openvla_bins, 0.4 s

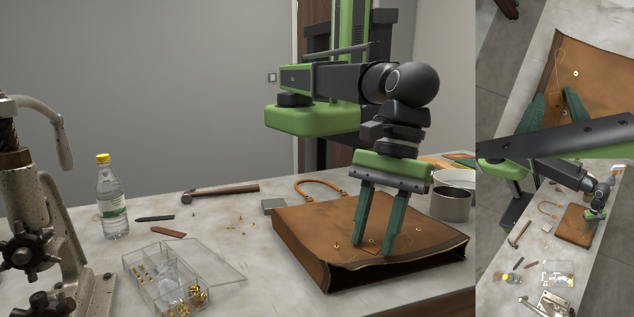R 220 136 505, -20 98 9, -73 -21 65, 36. Camera 330, -6 -96 -28

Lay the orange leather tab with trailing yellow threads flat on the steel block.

128 128 128 128 128 128 45
